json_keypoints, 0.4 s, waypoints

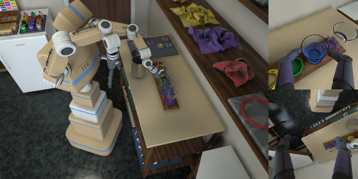R 368 -181 433, 0 0 -100, 0 100 0, 126, tips 0 -74 146, 0 74 147. L 658 147 128, 75 -1 -66, 0 -100 2, 58, tips 0 42 146, 0 -33 146. Base. Camera 675 -853 1205, -17 61 -77, 96 29 2
{"right": {"points": [367.9, -180.5, 552.8, 367.7, -253.7, 432.9, 367.6, -107.6, 432.7], "thumb": [0.0, -74.4, 146.1], "index": [0.0, 73.7, 146.7]}, "left": {"points": [568.0, 148.2, 206.8, 658.4, 108.2, 128.5, 658.3, 185.9, 127.1], "thumb": [0.0, 41.6, 145.6], "index": [0.0, -32.7, 145.7]}, "base": [0.0, 0.0, 0.000]}

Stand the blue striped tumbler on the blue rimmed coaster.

{"right": {"index": [0.0, 73.6, 146.8]}, "left": {"points": [567.5, 148.0, 206.2, 657.9, 109.3, 127.8, 657.7, 184.2, 126.5], "thumb": [0.0, 42.7, 145.6], "index": [0.0, -33.8, 145.8]}}
